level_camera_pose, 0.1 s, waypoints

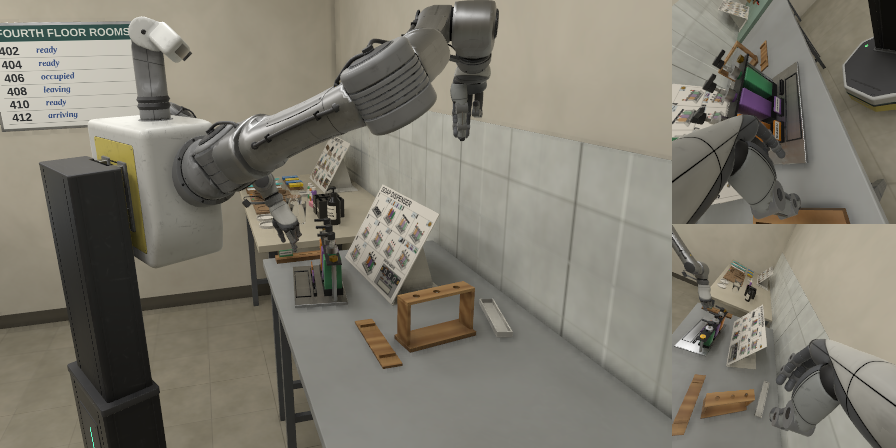R 257 151 1116, -1 100 0, 23 1 97, 32, tips 15 26 134, 26 74 135, 7 75 136, -11 44 71. L -183 608 1745, 9 94 32, -62 -20 76, 36, tips 13 -14 134, 16 -86 135, 7 -47 80, -11 -43 71. Base. Camera 1550, -1 30 96, 100 3 0
R564538529499600500523501597032t500500500i500500500m500500500r500500500 L454652686509594532438480576036t500500500i500500500m500500500r500500500 B500500500

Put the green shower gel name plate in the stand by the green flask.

R564538529499600499523501597032r500501499 L449650696490590542415471543036r500500499
